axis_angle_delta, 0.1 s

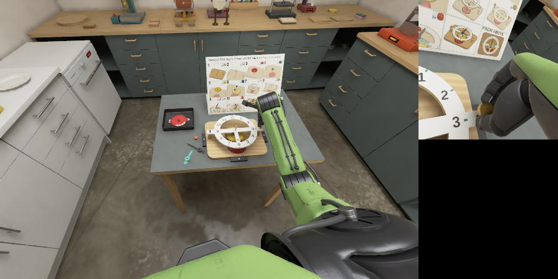R 574 -404 108, 0 0 -100, 67 -75 1, 20, tips 15 28 124, 21 63 125, 4 63 125, -12 57 121. Base. Camera 122 -21 669, 59 -17 -79, -27 -96 0

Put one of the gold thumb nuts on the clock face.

position: 0.0 0.0 0.0; rotation: 0.02 0.94 -0.33 0.1; gripper: 0.5; thumb: 0.0 0.9 -0.2; index: 0.0 -0.3 -0.1; middle: 0.0 -0.6 -0.2; ring: 0.0 0.0 0.0
